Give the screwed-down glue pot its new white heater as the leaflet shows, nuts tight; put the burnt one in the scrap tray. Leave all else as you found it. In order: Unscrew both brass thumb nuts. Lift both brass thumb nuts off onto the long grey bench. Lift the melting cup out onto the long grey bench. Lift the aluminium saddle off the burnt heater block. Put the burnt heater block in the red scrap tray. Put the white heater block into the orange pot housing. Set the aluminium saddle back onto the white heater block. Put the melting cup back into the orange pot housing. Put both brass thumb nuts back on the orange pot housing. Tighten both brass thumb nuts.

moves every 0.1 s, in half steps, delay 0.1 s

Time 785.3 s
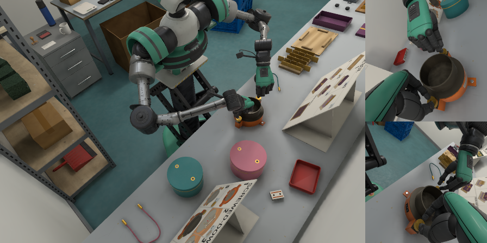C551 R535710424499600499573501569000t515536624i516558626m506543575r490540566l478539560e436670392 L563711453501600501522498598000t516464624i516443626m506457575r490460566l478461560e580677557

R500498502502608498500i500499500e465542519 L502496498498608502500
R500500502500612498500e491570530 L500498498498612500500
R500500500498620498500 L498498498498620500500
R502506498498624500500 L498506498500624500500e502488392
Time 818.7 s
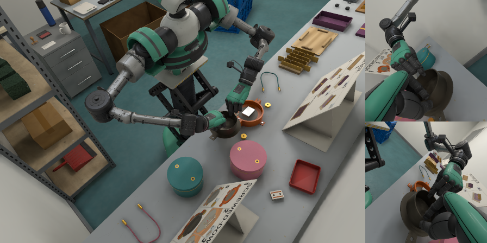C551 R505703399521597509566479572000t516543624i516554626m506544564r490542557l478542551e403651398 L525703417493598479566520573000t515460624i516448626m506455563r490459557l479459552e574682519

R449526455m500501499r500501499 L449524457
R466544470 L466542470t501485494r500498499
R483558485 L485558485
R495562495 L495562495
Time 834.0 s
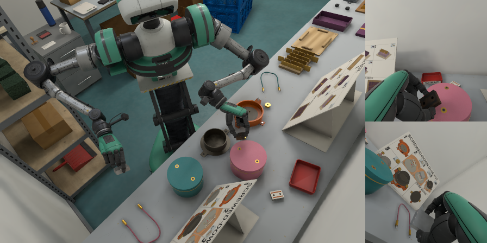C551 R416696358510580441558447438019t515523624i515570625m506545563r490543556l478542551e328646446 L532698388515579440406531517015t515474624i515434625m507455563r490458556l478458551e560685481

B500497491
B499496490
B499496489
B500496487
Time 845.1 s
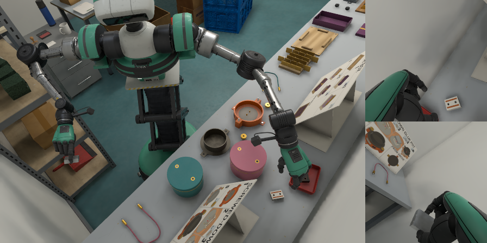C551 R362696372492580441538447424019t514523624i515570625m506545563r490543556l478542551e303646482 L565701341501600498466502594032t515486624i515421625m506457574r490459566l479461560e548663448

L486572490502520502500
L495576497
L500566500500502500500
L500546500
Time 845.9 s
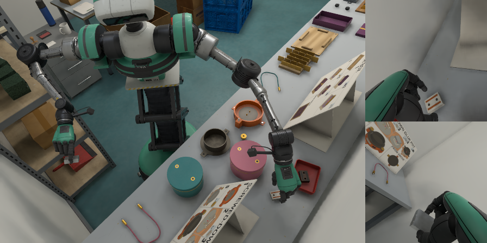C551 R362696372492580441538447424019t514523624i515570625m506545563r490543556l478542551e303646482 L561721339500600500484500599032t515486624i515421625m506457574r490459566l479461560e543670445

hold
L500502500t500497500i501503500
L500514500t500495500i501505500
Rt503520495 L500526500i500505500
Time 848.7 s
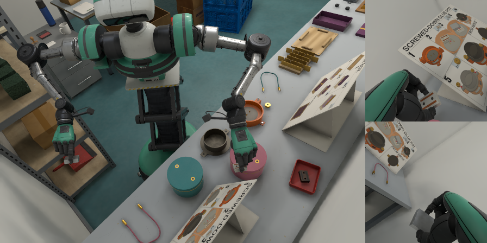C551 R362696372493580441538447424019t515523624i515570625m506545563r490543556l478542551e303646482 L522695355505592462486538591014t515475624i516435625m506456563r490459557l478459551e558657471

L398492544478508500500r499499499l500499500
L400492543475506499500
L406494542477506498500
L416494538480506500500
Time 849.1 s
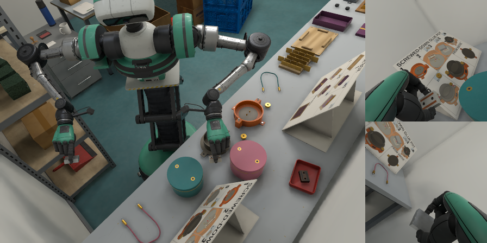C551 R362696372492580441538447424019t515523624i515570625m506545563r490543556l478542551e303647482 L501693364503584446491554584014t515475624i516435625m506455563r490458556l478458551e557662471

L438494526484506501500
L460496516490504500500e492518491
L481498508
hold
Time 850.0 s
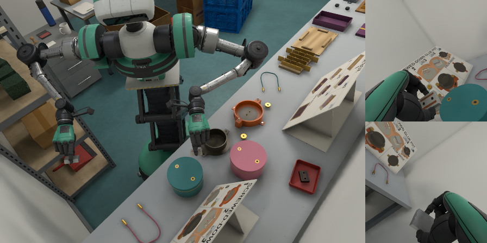C551 R362696372493580441538447424019t515523624i515570625m506545563r490543556l478542551e303646481 L489692368501579438494562579014t515475624i516435625m506455563r490458556l478458551e556666470

Rt500520495 B501510527
B501514538
B501518549
B501521558
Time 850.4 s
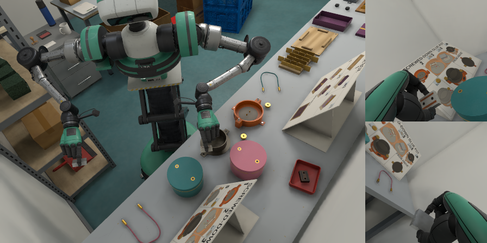C551 R374696367497580440543447427019t514523624i515570625m506545563r490543556l478542551e308646472 L502692373506579439488562578014t515475624i516435625m506455563r490458556l478458551e561666478

B501524566
B501526572
B501528577
B501529580
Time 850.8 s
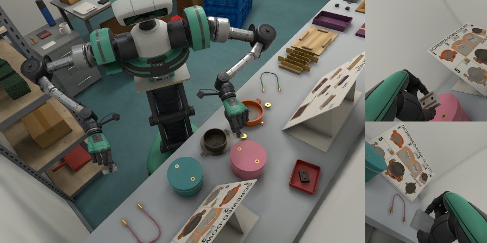C551 R409696358508580441556447436019t514523624i515570625m506545563r490543556l478542551e324646450 L533692388517579441474562574014t515475624i516435625m506455563r490458556l478458551e571666502

B500530582
B500529582
B501529579
Lt503483495i502515495 B501527575
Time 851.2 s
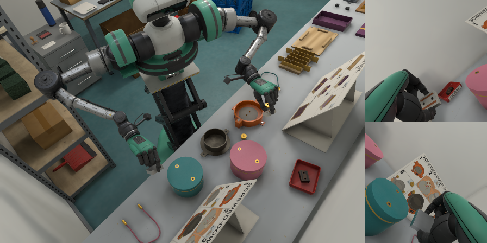C551 R460696358523580445571447453019t514523624i515570625m506545563r490543556l478542551e357646421 L571692419532579447455562565014t515475624i516435625m506455563r490458556l478458551e578666543

B501525570
Rt503520495 B501523563
B501520554
Lt501484496i502516495 B501516544
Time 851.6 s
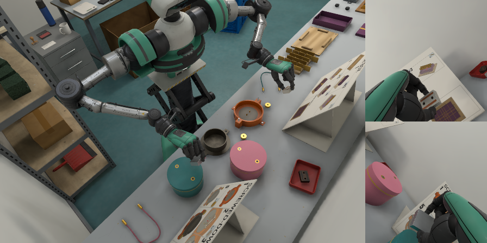C551 R496696366533580450579447468019t514523624i515570625m506545563r490543556l478542551e382646409 L594692447542579455443562555014t517474624i515435625m506455563r490458556l478458551e576666570

B501512534
B500508522
B500504511
hold
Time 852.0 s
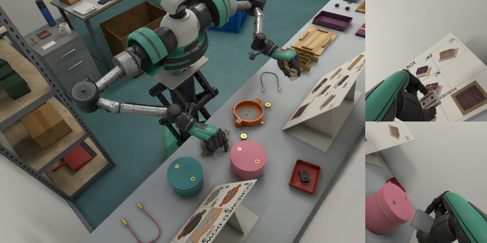C551 R512696372538580454581447475019t515523624i515570625m506545563r490543556l478542551e392646405 L602692462545579458439562550014t517474624i515435625m506455563r489458556l478458551e574666580

hold
hold
Lt500484496
hold
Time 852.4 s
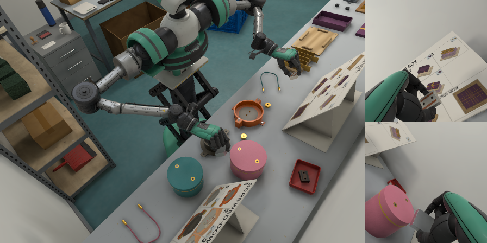C551 R512696372538580454581447475019t515523624i515570625m506545563r490543556l478542551e392646405 L602692462546579459439562549014t517474624i515435625m506455563r489458556l478458551e574666580

hold
hold
L489498496500500502500
L476496490
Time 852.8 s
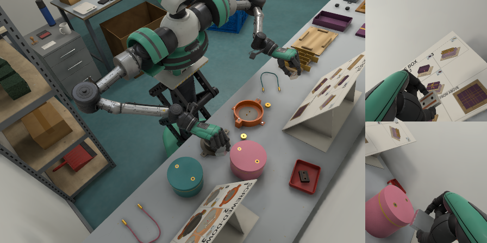C551 R512696372538580454581447475019t515523624i515570625m506545563r490543556l478542551e392646405 L602692462546579459439562549014t516474624i515435625m506455563r490458556l478458551e574666580

L455494480503502506500
L437490469503504507500
L422488462504504511500
L413490460507502513500
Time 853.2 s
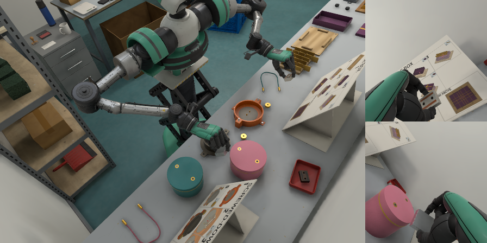C551 R512696372538580454581447475019t515523624i515570625m506545563r490543556l478542551e392646405 L591691457541581459437558551014t516474624i515435625m506455563r489458556l478458551e575676571

L411496458513502516500e506562401
L410502456520504521500t500484495e505552385
L414512453528504527500e498544372
L416520453535504532500e490536363
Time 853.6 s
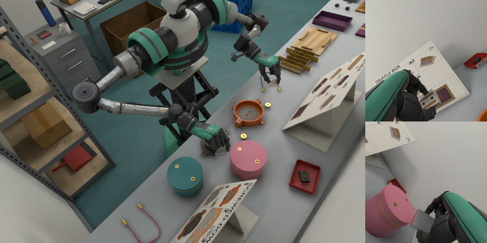C551 R512696372538580454581447475019t515523624i515570625m506545563r490543556l478542551e392646405 L574691450531589466432546557014t516474624i515435625m506455563r489458556l478458551e576685555

L420528454539504533500e481524369
L425534459537504532500e474518387
L441548468529502525500e472518426
L459564477520502519500e473520464
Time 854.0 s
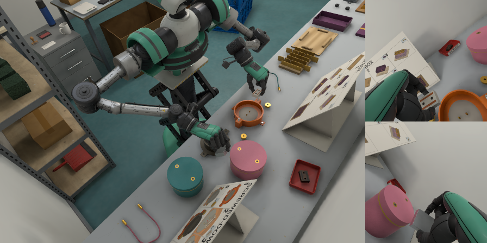C551 R512696372538580454581447475019t515523624i515570625m506545563r490543556l478542551e392646405 L554698440507600493426510567014t515474624i515435625m506455563r489458556l478458551e570692525

L479572488510500510500e480522502
L491576498503500506500e486520523
L498566500
L500550500
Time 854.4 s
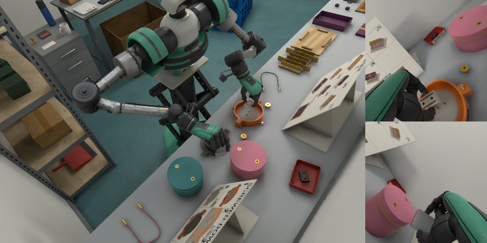C551 R512696372538580454581447475019t515523624i515570625m506545563r490543556l478542551e392646405 L550712438500600500426500567014t515474624i515435625m506455563r489458556l478458551e567695526

L500532500
L500518500
hold
L502502502
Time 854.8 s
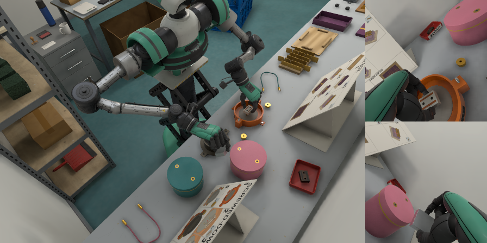C551 R512696372538580454581447475019t515523624i515570625m506545563r490543556l478542551e392646405 L550720438500600500426500567014t515474624i515435625m506455563r489458556l478458551e566697529

hold
hold
hold
L500500498
L500504498
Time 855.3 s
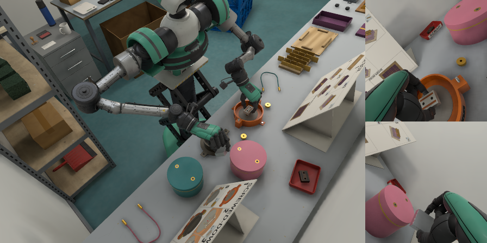C551 R512696372538580454581447475019t515523624i515570625m506545563r490543556l478542551e392646405 L550720439500600500426500567014t515474624i515435625m506455563r489458556l478458551e566698530

L500508498500498500500
L500510500
L498510500
L498512500
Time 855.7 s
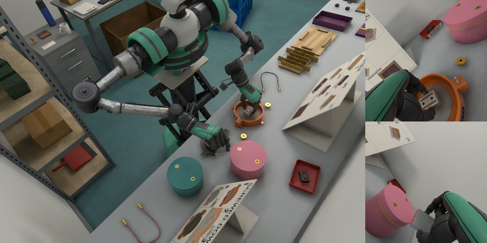C551 R512696372538580454581447475019t515523624i515570625m506545563r490543556l478542551e392646405 L550722438500600500425500567014t515474624i515435625m506455563r489458556l478458551e565698530

L500512500
L500510500
L500506502
hold
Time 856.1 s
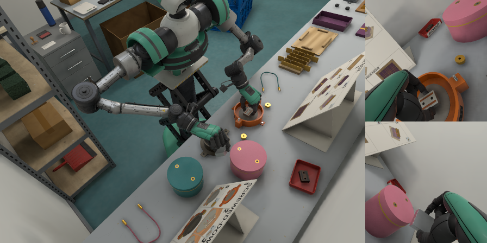C551 R512696372538580454581447475019t515523624i515570625m506545563r490543556l478542551e392646405 L550724438500600500425500567014t515474624i515435625m506455563r489458556l478458551e565699530

hold
L500502500
Lt500488498i502512497
Lt500496499i501504499
L500504500t500501500i500499500
Lt500501500i500499500
L500502500t500501500i500498500
Lt500502500i500497500
L500500500t500505500i500492500m500500502r500501501l500501501
L500494500t500507500i500490500m500501506r500501504l500500503
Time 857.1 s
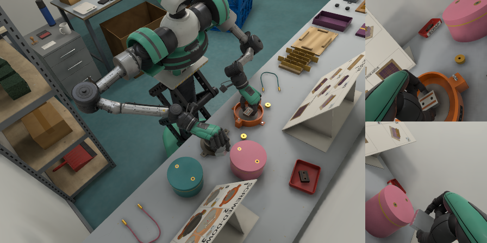C551 R512696372538580454581447475019t515523624i515570625m506545563r490543556l478542551e392646405 L550724438500600500425500567018t515477624i515433625m506455563r489458556l478458551e565699530

R500500502 L500486500t501505500i500489500m500502507l500501504
R506500509502502502500 L500466502t500501500i500496500m500501507r500501507l501502506
R512502522507504503500 L503448504i500501500m500500505
R527504544512508508500 L514436510500504500500r500501505l501500502
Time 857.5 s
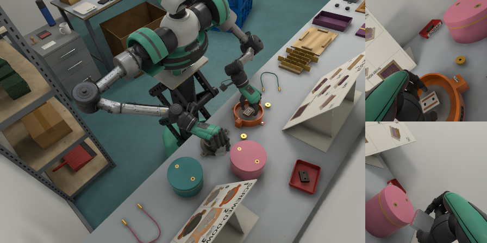C551 R512696373537581454581448474019t515523624i515570625m506545563r490543556l478542551e393647404 L550720438500600500425500567028t515482624i515422625m506457571r490459563l478460556e566697529

R539508564518510511500 L530436521500506500500m500499502l500500502e528474509
R547510579523512512500 L554450537500510500500e536470542
R551512588525514514500 L572464549500512500500e536468571
R552512592525516516500 L585476559500514500500
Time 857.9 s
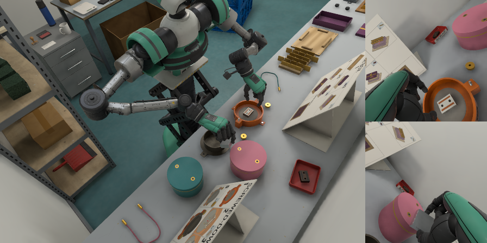C551 R519698384529588462582457463019t515523624i515570625m506545563r490543556l478542551e401652398 L556709442500600500428500570027t515482624i515424625m506456574r490460566l478460559e571693532

R552512590525516516500 L590480564500514500500
R551514588525516516500 L592482564500514500500
R551512588525514516500e625530482 L591482562500516500500
R551512588525514516500e627524494 L591482562502516500500
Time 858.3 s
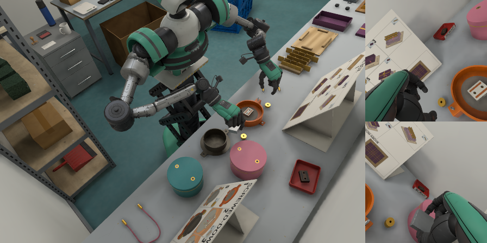C551 R529701404516596477581474447019t515523624i515570625m506545563r490543556l478542551e424661390 L575704455500600500436500577027t515482624i515424625m506456574r490460566l478460559e576686552

R551514588523514516500e625526507 L592482564500514500500
R549520588521514514500e617530516 L590482564500514500500
R547524585518512511500e604528525 L589482562500514500500
R543534575514508508500 L585482559500514500500
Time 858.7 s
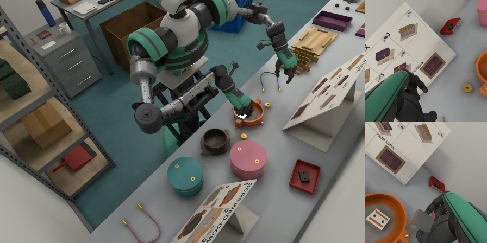C551 R541705425503600495576495435019t515523624i515570625m506545563r490543556l478542551e455668392 L596700470500600500446500584027t515482624i515424625m506456574r490460566l478460559e576670574

R537542566507504505500 L577482553500512500500
R525546548 L556488538500510500500
R514542532502500500500 L535492524
R507532513 L517496513
